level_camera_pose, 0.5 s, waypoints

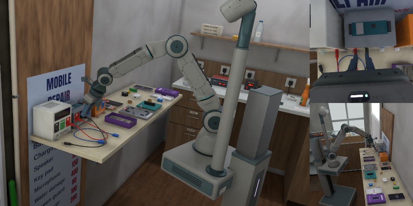R -276 567 1379, -40 91 15, 35 0 94, 22. Camera 1548, 4 33 94, 99 -12 0
R431642595460591515535500594022

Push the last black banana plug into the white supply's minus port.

R426644548457590503509501600022
